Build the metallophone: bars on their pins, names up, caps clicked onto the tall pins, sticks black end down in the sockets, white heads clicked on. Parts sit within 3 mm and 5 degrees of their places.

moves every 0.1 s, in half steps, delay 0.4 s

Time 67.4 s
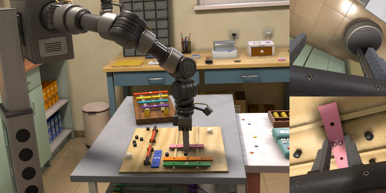C515 R528647603500600500487500401025e483535594 L448565836500600500512500401110e390480853

R499480502
R498460508
R490446537500498500500
R482448570500496500500
R475458597500494500500
R472472606500494500500
R470484612500494500500
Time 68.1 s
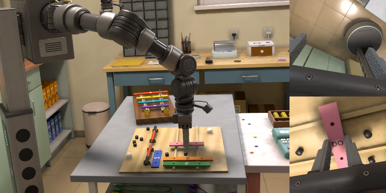C515 R528642604500600500487500401025e481533592 L448565836500600500512500401110e390480853

R470488617500494500500e538492538
R470490617499494502500
R470490617502494501500
R468492618502494501500
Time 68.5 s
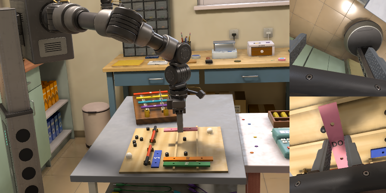C515 R523634622501600500491500400025e482531593 L448565836500600500512500401110e390480853

R469492616500494500500
R470492617500494500500
R471492615500492500500e551500584
R469492616e549496589
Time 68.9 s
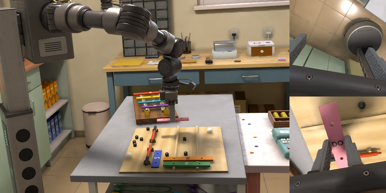C515 R518633642500600500494500400025e489530601 L448565836500600500512500401110e390480853

R469492614500494500500e546498599
R470492610502494501500
R473496603502494501500
R476500593500494500500
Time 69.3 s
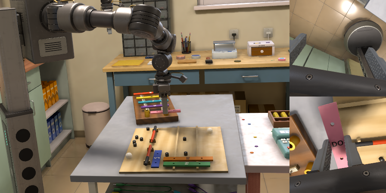C515 R512631665501600500499500400025e499531615 L448565836500600500512500401110e390480853

R480508582
R485516558500496500500
R490522537
R494518517
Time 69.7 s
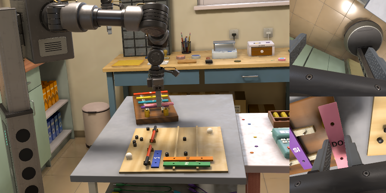C515 R507630687500600500503500400025e507532634 L448565836500600500512500401110e390480853

hold
hold
hold
R500498500
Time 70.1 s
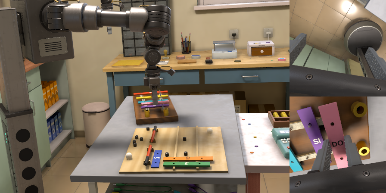C515 R504633700500600500505500400025e510535647 L448565836500600500512500401110e390480853

hold
hold
R500502500
R501506498
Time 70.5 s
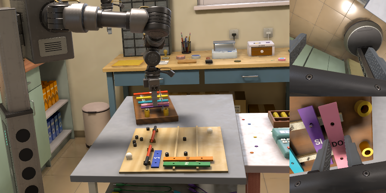C515 R503634701500600500505500400025e510536648 L448565836500600500512500401110e390480853

R498510499
R498514499
R500516500
R501518498
R500518500
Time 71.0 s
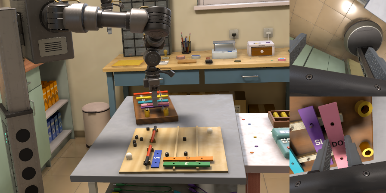C515 R503635701500600500505500400025e510536648 L448565836500600500512500401110e390480853

R498516499
hold
hold
R500502500
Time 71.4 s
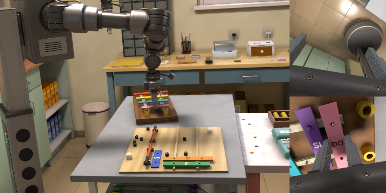C515 R503638701500600500505500400025e510539649 L448565836500600500512500401110e390480853

hold
hold
R500502500500500500510
R500502500500500500504e501494503
hold
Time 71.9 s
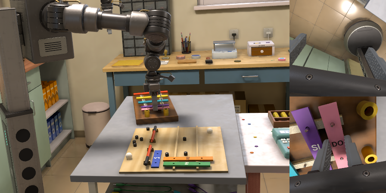C515 R503639701500600500505500400025e509539649 L448565836500600500512500401110e390480853

hold
hold
hold
hold
R501480496
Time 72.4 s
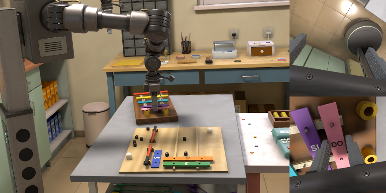C515 R503640701500600500505500400029e510539649 L448565836500600500512500401110e390480853

R502462488500502500503
R508454456
R513462422500504500500
R519474397500504500500
R519486389500506500500
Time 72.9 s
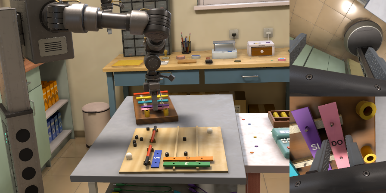C515 R504636700500600500505500400029e510536648 L448565836500600500512500401110e390480853

R521494385500506500500
R520498387500506500500e456486397
R521502385
R519502384500504500500
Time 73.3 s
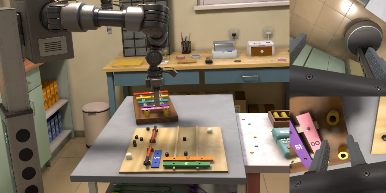C515 R506631685500600500503500400032e507533634 L448565836500600500512500401110e390480853

R519502384500506500500
R521502385498506499500
R521504385498506499500
R520502387500506500500
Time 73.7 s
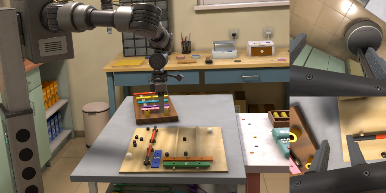C515 R510630659500600500499500400032e495530609 L448565836500600500512500401110e390480853

R519502384500506500500
R521502385500504500500
R521502385498504499500
R523502385498506499500
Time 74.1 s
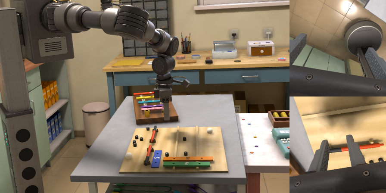C515 R514631639500600500495500400032e487530598 L448565836500600500512500401110e390480853

R520502387500506500500
R521502385500506500500
R519502384500506500500
R521502385498506499500
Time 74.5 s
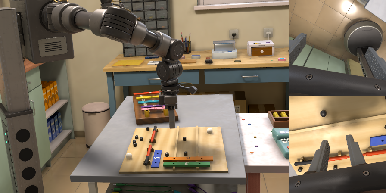C515 R518631613500600500491500400032e474530586 L448565836500600500512500401110e390480853

R519504389498506499500
R519506395
R518510401500504500500
R517514409500504500500
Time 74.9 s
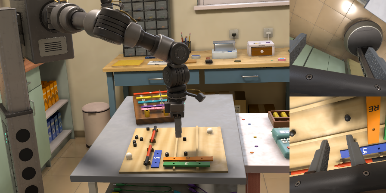C515 R522632593500600501488501401032e471530584 L448565836500600500512500401110e390480853

R513522433498504499500
R510526457
R503520478
hold
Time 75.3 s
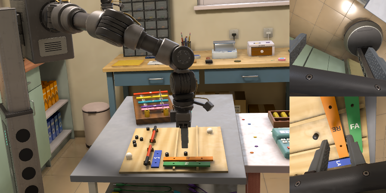C515 R525633572500600501485501401032e473532585 L448565836500600500512500401110e390480853

hold
hold
hold
R502512501
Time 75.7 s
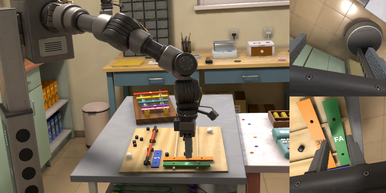C515 R527638564500600500483500401032e478536590 L448565836500600500512500401110e390480853

R502524501
R499534502
R498534499
R500532500
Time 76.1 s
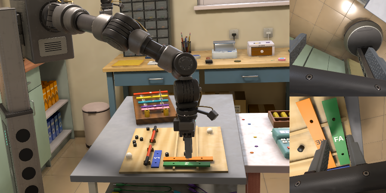C515 R527638564500600500483500401032e478537590 L448565836500600500512500401110e390480853

R500524500
R500514500
hold
hold
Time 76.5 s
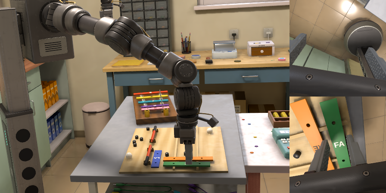C515 R527645565500600500483500401032e480541592 L448565836500600500512500401110e390480853

R500498500500500500489
hold
R500500500
hold
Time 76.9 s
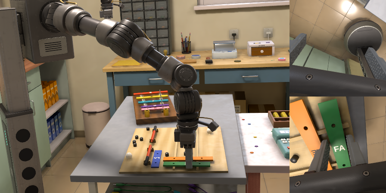C515 R527647565500600500483500401032e480542593 L448565836500600500512500401110e390480853

hold
R500500500500500500494
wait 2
R500482500
R498462508
R495448536
R488446568500498500500
R486458594500496500500
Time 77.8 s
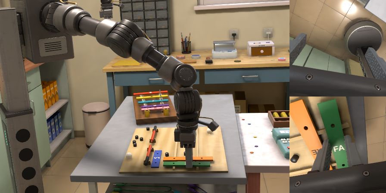C515 R527647565500600500483500401025e480542593 L448565836500600500512500401110e390480853

R484470606502494501500
R486482615
R486488615502496501500
R485492617500496500500
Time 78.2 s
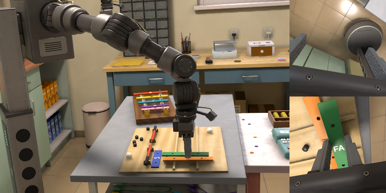C515 R526637573500600500484500401025e474533586 L448565836500600500512500401110e390480853

R483492616500496500500e519494513
R483492616500496500500e527496519
R483492616502496501500e534498526
R483492616501496503500e541502534
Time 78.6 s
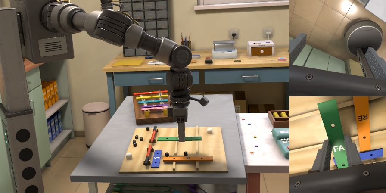C515 R523634596500600500487500401025e472532585 L448565836500600500512500401110e390480853

R484490615502496501500e546500540
R483492616500494500500e550500548
R483492616e554500555
R485492617500496500500
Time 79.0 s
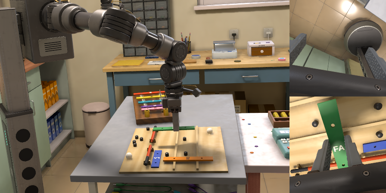C515 R520632616501600500490500401025e476531588 L448565836500600500512500401110e390480853

R485492617502496501500
R483492616502494501500
R483490616
R483490616500496500500
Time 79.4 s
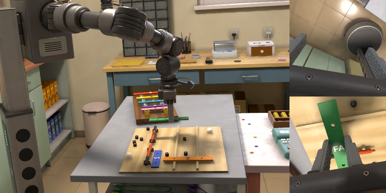C515 R517631642501600500493500400025e489531600 L448565836500600500512500401110e390480853

R484492615500496500500e551496596
R484492615500496500500e546498603
R485492617500496500500e541502608
R483490616500496500500e534504610
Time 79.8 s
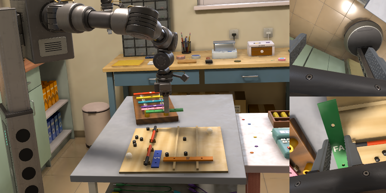C515 R514629665500600500496500400025e499532616 L448565836500600500512500401110e390480853

R483492616502494501500e527498610
R483492616e520500612
R485492617500496500500
R483492616500496500500
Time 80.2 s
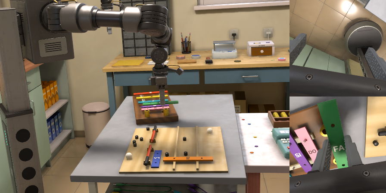C515 R511628685501600500498500400025e506532631 L448565836500600500512500401110e390480853

R482494612500496500500e501486618
R485498604500496500500e495484612
R487504599501496498500e489490606
R489516587502496501500
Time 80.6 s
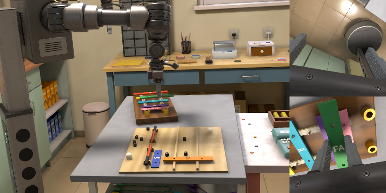C515 R508626711500600500502500400025e511532659 L448564836500600500512500401110e390480853

R489528572
R493538546
R496538524501498498500
R500526506
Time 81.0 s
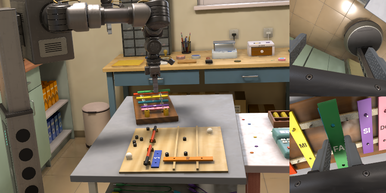C515 R505626730500600500504500400025e510530676 L448565836500600500512500401110e390480853

hold
hold
hold
hold
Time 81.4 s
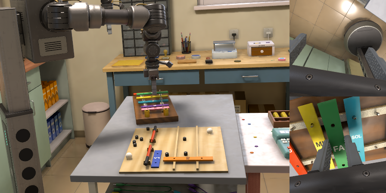C515 R504633740500600500505500400025e507535686 L448565836500600500512500401110e390480853

R500502500
R498506499
R498510499500502500500
R498514499
R500516500
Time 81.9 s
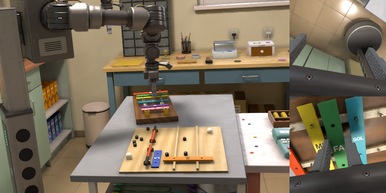C515 R504634740500600500506500400025e507536687 L448565836500600500512500401110e390480853

R500518500
R500516500
R501514498
R500510500
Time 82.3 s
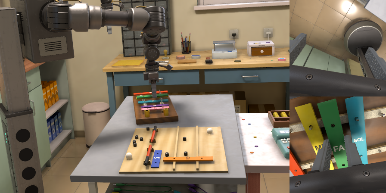C515 R504636740500600500505500400025e507538687 L448565836500600500512500401110e390480853

hold
hold
R500502500500500500510
R500502500500500500504
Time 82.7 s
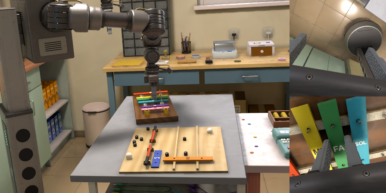C515 R504639740500600500505500400025e506540687 L448565836500600500512500401110e390480853

hold
hold
hold
hold
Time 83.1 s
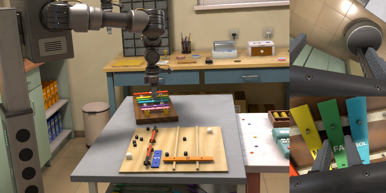C515 R504639740500600500505500400025e506540688 L448565836500600500512500401110e390480853

hold
hold
hold
R499480496
R501460485500500500508
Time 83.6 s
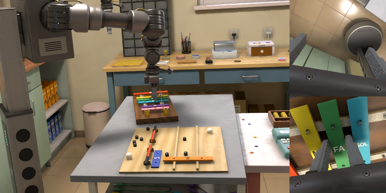C515 R504640740500600500505500400029e506540688 L448565836500600500512500401110e390480853

R507452452
R512462418500502500500
R516476392500504500500
R517486384500504500500
R518496380499504502500e507486387
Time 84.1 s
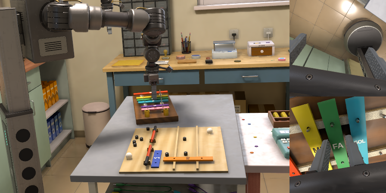C515 R504635739500600500505500400029e508536683 L448565836500600500512500401110e390480853

R518500382499504502500e500486389
R518500382499504502500
R516500381500504500500
R516502381500504500500
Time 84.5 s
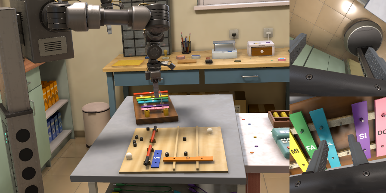C515 R507630718501600500503500400037e511533661 L448565836500600500512500401110e390480853

R516504379498504499500
R518504380498504499500
R518502382500504500500e460488397
R518502382500504500500
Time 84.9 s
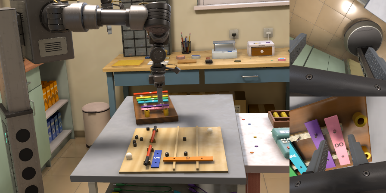C515 R510630697500600500501500400037e509532644 L448565836500600500512500401110e390480853

R518500382500504500500
R516502379
R518502380500504500500
R518502382500504500500
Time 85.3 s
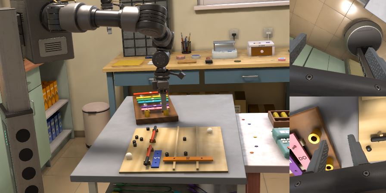C515 R513631673500600500498500400037e503531622 L448565836500600500512500401110e390480853

R518502382500504500500
R518502382498504499500
R516502379498504499500
R516502379498504499500
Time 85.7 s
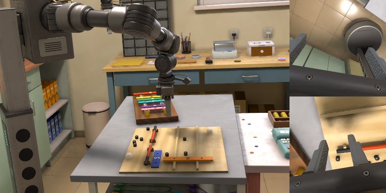C515 R517631647500600500495500400037e489530600 L448565836500600500512500401110e390480853

R516502381500504500500
R518502382500504500500
R518502382500504500500
R517504384498504499500
